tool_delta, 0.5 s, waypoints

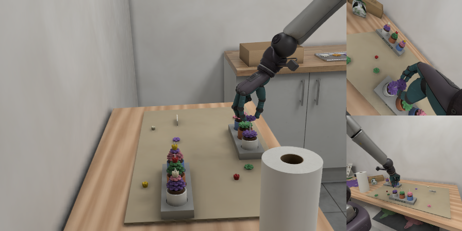R 217 436 1106, 0 100 0, -97 0 -25, 30, tips 15 24 124, 24 70 125, 6 69 125, -11 43 56, -22 42 51. Base. Camera 575, -2 36 93, 100 5 0

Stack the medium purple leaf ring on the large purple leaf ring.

R500499541500500501485t500508498i499495499m500496499r500500500l500500500 B500500500
